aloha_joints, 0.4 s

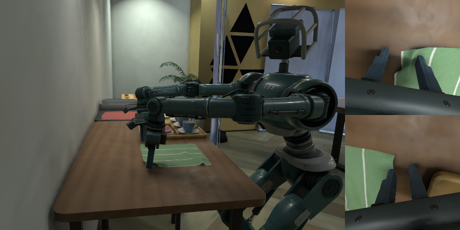R joints 88 23 -88 56 -80 82 -168, 604 -129 824, 0 25 -97, 35 -91 -24, 22. L joints 93 22 -98 65 -89 79 -147, 604 134 819, 13 -3 -99, -17 -99 1, 46. Torso joints 262. Base. Camera 693 1033 1185, -18 -96 -21, -98 18 2
[1.621, 0.387, -1.707, 1.136, -1.545, 1.373, -2.557, 0.41, 1.533, 0.399, -1.535, 0.984, -1.395, 1.430, -2.932, 0.20, 0.262, 0.000, 0.000, 0.000]

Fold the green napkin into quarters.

[1.655, 0.427, -1.693, 1.168, -1.531, 1.409, -2.568, 0.41, 1.571, 0.406, -1.522, 0.998, -1.384, 1.470, -2.916, 0.20, 0.262, 0.000, 0.000, 0.000]
